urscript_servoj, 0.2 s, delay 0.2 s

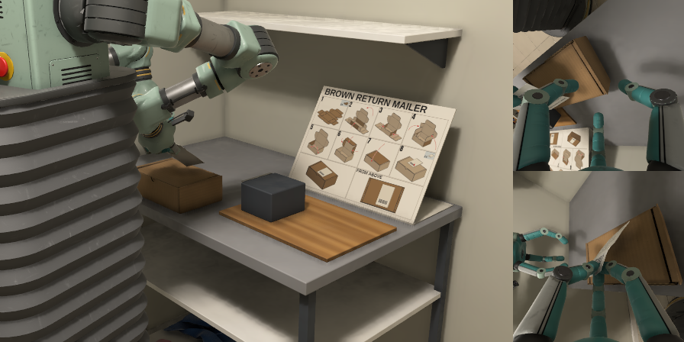R joints 77 11 -129 123 32 -104 -30, 455 20 153, 77 31 -56, -52 -21 -83, 0, tips 0 -8 146, 4 3 145, -6 4 144. L joints 51 22 -41 75 104 -125 -27, 560 156 145, -7 -25 -97, 25 93 -26, 67, tips 0 41 146, 36 -21 146, -35 -20 146. Torso joints 457. Base. Camera -742 -944 592, 82 48 -31, 51 -86 1
servoj([1.3424, 0.2004, -2.2572, 2.1504, 0.5544, -1.8180, -0.5199]) # right
rq_move(255) # right
set_thumb([0.000, -0.008, 0.146]) # right
set_index([0.004, 0.003, 0.145]) # right
set_middle([-0.006, 0.004, 0.144]) # right
servoj([0.8928, 0.3858, -0.7152, 1.3060, 1.8234, -2.1901, -0.4759]) # left
rq_move(136) # left
set_thumb([0.000, 0.041, 0.146]) # left
set_index([0.036, -0.021, 0.146]) # left
set_middle([-0.035, -0.020, 0.146]) # left
set_torso([0.457])
set_base([0.000, 0.000, 0.0000])

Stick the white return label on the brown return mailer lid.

servoj([1.3477, 0.2073, -2.2646, 2.1504, 0.5110, -1.7661, -0.5595]) # right
rq_move(247) # right
set_thumb([0.000, 0.006, 0.138]) # right
set_index([-0.012, -0.007, 0.133]) # right
set_middle([0.008, -0.004, 0.134]) # right
servoj([0.8932, 0.3860, -0.7157, 1.3066, 1.8242, -2.1909, -0.4748]) # left
rq_move(135) # left
set_thumb([0.000, 0.042, 0.146]) # left
set_middle([-0.036, -0.021, 0.146]) # left
set_base([0.000, 0.000, -0.0002])
